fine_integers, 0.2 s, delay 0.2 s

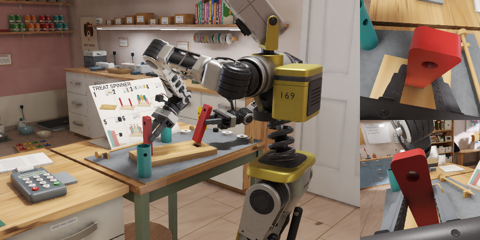R 351 -115 1002, 45 89 3, 89 -45 12, 39. L 462 110 966, 30 64 -71, 91 -42 1, 39. Base. Camera -492 1272 1390, 56 -80 -23, -82 -57 -1
35102,-11517,100157,-14757,-10454,-16486,3922,46211,11005,96635,-21700,-13975,-9021,3923,0,0,0

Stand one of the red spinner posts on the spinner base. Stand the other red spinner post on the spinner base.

35091,-11525,100191,-14753,-10465,-16495,2921,46180,10855,96306,-21664,-13896,-9010,2950,-3,-2,2
